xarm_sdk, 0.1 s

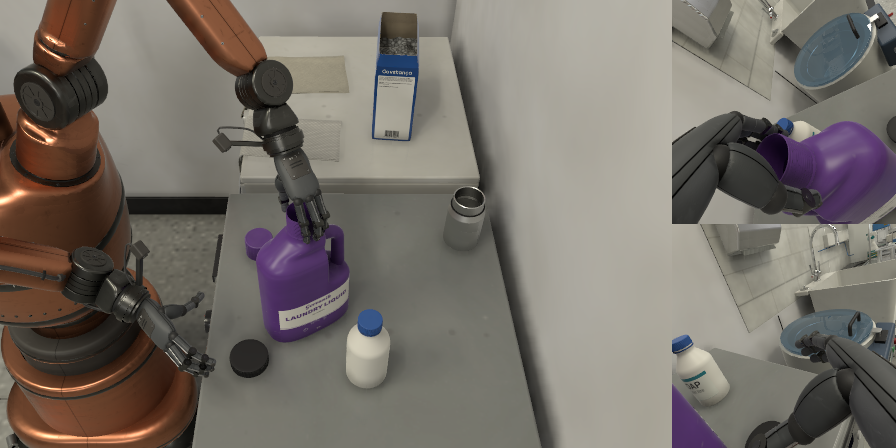R 350 429 133, -23 88 -41, 97 25 -1, 81, tips 13 -27 92, 17 107 92, 4 107 93, -11 109 90. L 228 569 262, 0 -1 -100, -84 -54 0, 65, tips 13 -6 105, 19 -82 106, 3 -85 106, -11 -79 102. Camera 953 620 1033, -68 1 -73, 1 100 1
right.set_servo_cartesian([349.7, 429.2, 132.7, -179.1, -65.8, 103.7])
right.set_gripper_position(850)
right.move_thumb(12.7, -27.5, 92.2)
right.move_index(17.3, 106.5, 92.4)
right.move_middle(3.6, 107.3, 93.1)
right.move_ring(-10.9, 108.6, 89.8)
left.set_servo_cartesian([227.8, 568.9, 262.5, 179.8, -0.3, -57.5])
left.set_gripper_position(686)
left.move_thumb(13.4, -5.9, 104.9)
left.move_index(19.1, -82.1, 106.1)
left.move_middle(2.9, -85.0, 106.1)
left.move_ring(-10.8, -79.0, 102.3)

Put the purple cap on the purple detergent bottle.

right.set_servo_cartesian([308.9, 456.2, 151.1, -179.2, -66.8, 113.6])
right.move_thumb(12.7, -29.2, 91.3)
right.move_index(17.3, 108.1, 92.1)
right.move_middle(3.6, 108.7, 92.9)
right.move_ring(-11.0, 108.6, 89.8)
left.set_servo_cartesian([228.6, 568.7, 262.5, 179.7, -0.4, -57.5])
left.set_gripper_position(850)
left.move_thumb(12.3, 4.9, 104.7)
left.move_index(18.0, -86.3, 105.2)
left.move_middle(2.9, -87.7, 105.5)
left.move_ring(-10.4, -83.9, 102.3)
